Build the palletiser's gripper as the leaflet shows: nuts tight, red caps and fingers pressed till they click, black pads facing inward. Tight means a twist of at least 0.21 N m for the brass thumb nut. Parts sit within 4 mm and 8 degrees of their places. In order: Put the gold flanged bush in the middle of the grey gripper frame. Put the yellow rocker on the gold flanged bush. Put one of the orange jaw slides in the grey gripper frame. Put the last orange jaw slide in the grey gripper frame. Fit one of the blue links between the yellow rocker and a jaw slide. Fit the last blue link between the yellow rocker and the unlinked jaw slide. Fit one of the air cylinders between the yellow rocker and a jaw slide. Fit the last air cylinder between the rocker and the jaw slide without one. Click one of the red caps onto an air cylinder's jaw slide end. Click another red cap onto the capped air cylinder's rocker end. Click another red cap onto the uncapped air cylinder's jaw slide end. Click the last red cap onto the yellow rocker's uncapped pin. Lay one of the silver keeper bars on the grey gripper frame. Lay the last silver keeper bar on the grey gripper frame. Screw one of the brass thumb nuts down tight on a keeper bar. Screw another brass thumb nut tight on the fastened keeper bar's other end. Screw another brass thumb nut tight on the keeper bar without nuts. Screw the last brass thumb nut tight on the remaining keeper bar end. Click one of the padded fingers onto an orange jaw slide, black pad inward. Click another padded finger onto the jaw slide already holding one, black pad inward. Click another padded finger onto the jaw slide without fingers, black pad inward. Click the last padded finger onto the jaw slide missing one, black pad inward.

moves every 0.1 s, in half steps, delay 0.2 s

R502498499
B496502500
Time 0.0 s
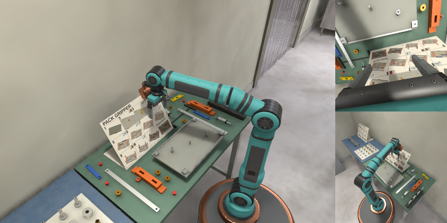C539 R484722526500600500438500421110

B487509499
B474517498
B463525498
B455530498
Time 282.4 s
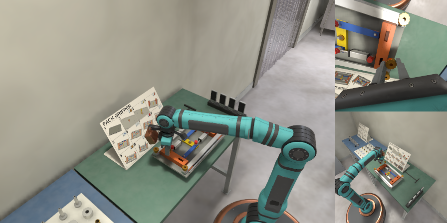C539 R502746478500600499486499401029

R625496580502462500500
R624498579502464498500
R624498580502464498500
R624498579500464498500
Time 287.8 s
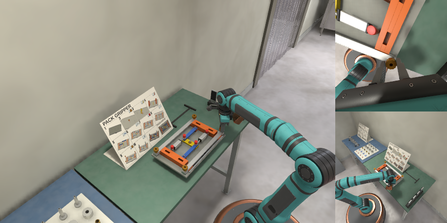C539 R575756525500600500525500597029

R501500497500600500500
R500500497500556500500
hold
hold
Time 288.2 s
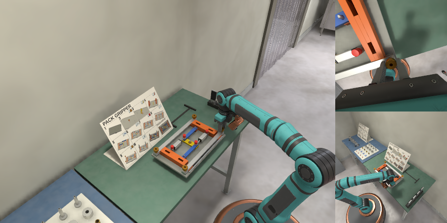C539 R575756525500600500576500565029

hold
hold
R501502498500454500510
R501502498500408500500
R501500499500372500500
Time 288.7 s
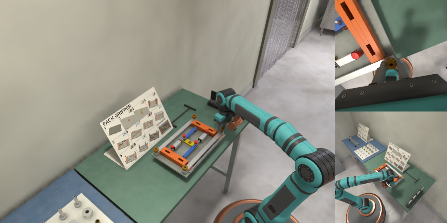C539 R575756525500600500577500564029

R502498499500360500500
R502496499500358500500
R502498499500356500500
R502498498500358500500
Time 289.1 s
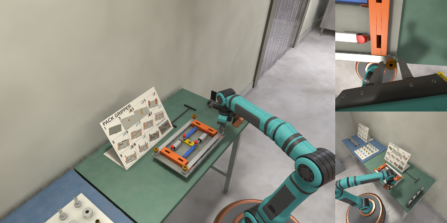C539 R575756525500600500518500598039

R500498498500358500500
R501498498502358501500
R500498500502356501500
R501498499501356501500
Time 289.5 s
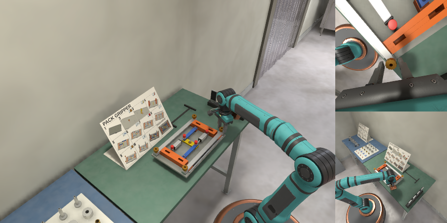C539 R575756525500600499439501579039

R502498499500356500500
R501498497500358500500
R500496498500358500500
R500496498500358500500
